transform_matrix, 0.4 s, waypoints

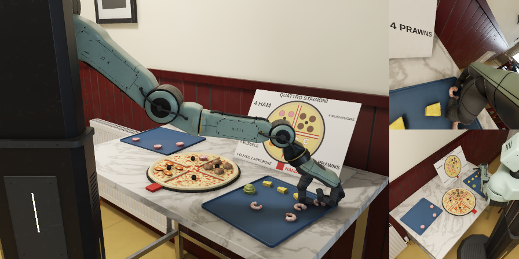R 11 -757 862, 0 0 -100, -16 -99 0, 16, tips 22 31 128, 23 81 130, 8 52 86, -13 49 77. Base. Camera -917 -423 1390, 96 4 -29, 3 -100 -1
matrix: 0.987 -0.160 -0.002 0.011 -0.160 -0.987 -0.001 -0.757 -0.002 0.002 -1.000 0.862; gripper: 0.016; thumb: 0.022 0.031 0.128; index: 0.023 0.081 0.130; middle: 0.008 0.052 0.086; ring: -0.013 0.049 0.077
base: 0.000 0.000 0.000

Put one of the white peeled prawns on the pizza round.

matrix: 0.987 -0.160 0.003 0.011 -0.160 -0.987 -0.005 -0.756 0.004 0.005 -1.000 0.882; gripper: 0.001; thumb: 0.023 0.036 0.127; index: 0.024 0.075 0.129; middle: 0.008 0.053 0.080; ring: -0.013 0.049 0.072
